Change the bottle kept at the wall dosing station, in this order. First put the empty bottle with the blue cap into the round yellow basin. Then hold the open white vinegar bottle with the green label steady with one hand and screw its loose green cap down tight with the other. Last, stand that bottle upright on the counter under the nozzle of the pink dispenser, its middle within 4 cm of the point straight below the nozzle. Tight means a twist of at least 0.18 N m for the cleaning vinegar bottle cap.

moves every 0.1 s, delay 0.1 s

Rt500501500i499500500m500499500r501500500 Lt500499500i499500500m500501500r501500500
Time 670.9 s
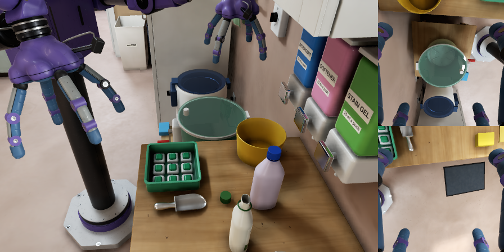C538 R440590365521594475428498431195t500390679i609500679m500609679r391500679 L538597484500600500439500421195t500610679i610500679m500390679r390500679

R501501500501501500500t500512500i488500500m500488500r512500500 L502501501499499499500t500488500i488500500m500512500r512500500
R502502500504502499500 L505502503498498498500i488500500m500512500r512500500
R503504501508505498500t500510499i489500499m500489499r511500499 L510504507497495497500t500490500i489500500m500511500r511500500
R505508503512508497500t500506499i490500499m500490499r510500499 L514505512495492495500t500494500i489500500m500511500r511500500
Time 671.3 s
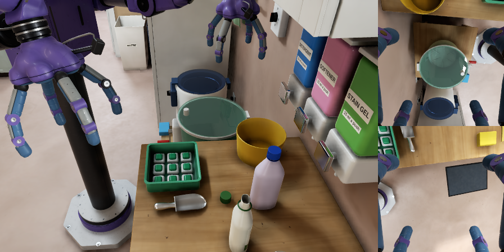C538 R440590366522595479426502433176t500402679i598500679m500598679r402500679 L539597485502600498441500419177t500598679i598500679m500402679r402500679

R508510503516511496500t500505500i489500500m500489500r511500500 L518508518493490493500t500495500i489500500m500511500r511500500
R511510504520514495500t500506500i488500500m500488500r512500500 L519510526491487490500t500495500i489500500m500511500r511500500
R512510504522515495500t500507500i488500500m500488500r512500500 L515510531491486489500t500493500i489500500m500511500r511500500
R512509505522515496500t500508500i495500500m500495500r505500500 L510510536491485490500t500492500i489500500m500511500r511500500
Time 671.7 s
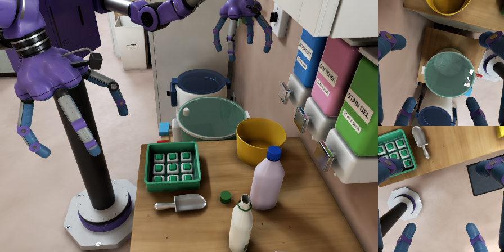C538 R444595368526597499416522450155t500409679i584500679m500584679r416500679 L547601493515598488455496411157t500591679i585500679m500415679r415500679

R513509505521515496500t500508500i496500500m500496500r504500500 L507509538491485490500t500492500i489500500m500511500r511500500
R515509505522516496500t500508500 L503509542492484490500t500491500i489500500m500511500r511500500
R516510506524517496500t500504501i487500500m500487500r513500500 L499509543492485490500t500491500i488500500m500512500r512500500
R517510506525518497500t500502500i499500500m500499500r501500500 L496507539494487491500t500491500i488500500m500512500r512500500
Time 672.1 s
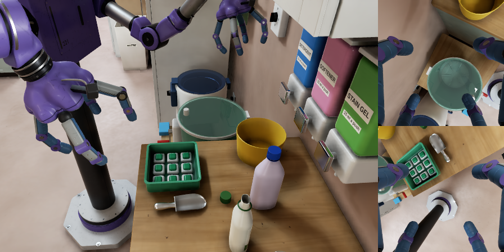C538 R450598371534591523410538481140t500420679i579500679m500579679r421500679 L550604509534592481475489404133t500580679i572500679m500428679r428500679

R518510506525518497500t500506500i491500500m500491500r509500500 L496505531496489493500t500491500i490500500m500510500r510500500
R518510506525517497500t500502500i505500500m500505500r495500500 L497503520497493496500t500491500i495500500m500505500r505500500
R518511506526517498500 L498502512499496498500t500489500i497500500m500503500r503500500
R519511507526517498500t500498500 L500501505500498499500t500499500i498500500m500502500r502500500
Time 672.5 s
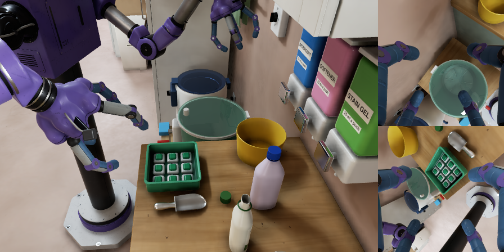C538 R458602375546577545411541520131t500423679i574500679m500574679r426500679 L548606521545587479487484402110t500569679i562500679m500439679r439500679

R520511506526516498500 L500501501t500493498i486500497m500514497r514500497
R520512506526516498500 Lt500495500i499500500m500501500r501500500
R519511505525515498500 Lt500489498i488500497m500511497r511500497
R517510505522513498500 Lt500498501i506500501m500494501r494500501
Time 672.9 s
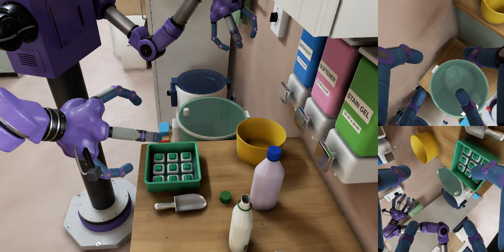C538 R467606378559556558421528554136t500422679i578500679m500578679r422500679 L548606522546587480488484402096t500561678i555500678m500445678r445500678

R514509503518511499500
R513508504516510499500
R514509503519511498500 Lt500501500
R517511504524513498500
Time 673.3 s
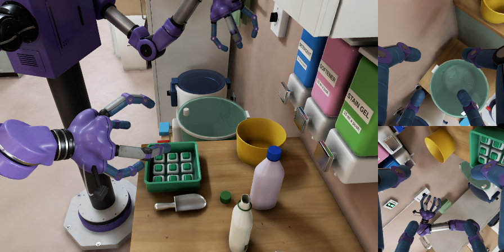C538 R473609380570538561431511572137t500422679i578500679m500578679r422500679 L548606522546587480488484402099t500560679i559500679m500441679r441500679

R519512505527514498500
R519512504527515498500
R519512504527515498500
R518512503527515498500
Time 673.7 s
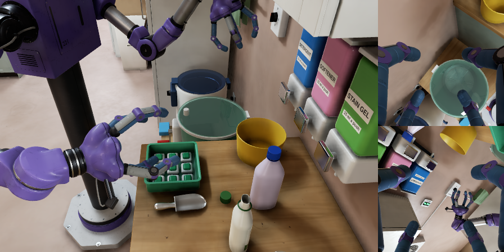C538 R481613381582513555447482583137t500422679i578500679m500578679r422500679 L548606522546587480488484402100t500560679i559500679m500441679r441500679

R518511503527515498500
R517511502528515499500
R517510502528514499500
R517510501527514499500
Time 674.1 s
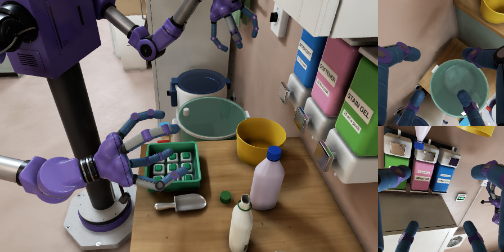C538 R488617382592492538464449578137t500422679i578500679m500578679r422500679 L548606522546587480488484402100t500560679i559500679m500441679r441500679

R517509501527514500500
R517509501528514501500
R517509501528514501500
R518509501528513501500
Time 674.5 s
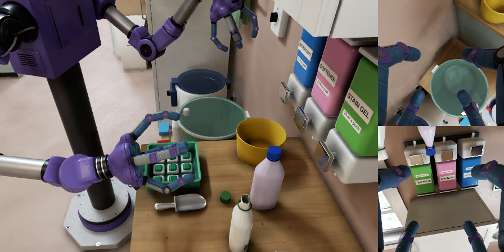C538 R496621381597482513478420556137t500422679i578500679m500578679r422500679 L548606522546587480488484402100t500560679i559500679m500441679r441500679

R517508502526511502500
R515507502522509502500
R513505502520507502500
R514507502520506503500
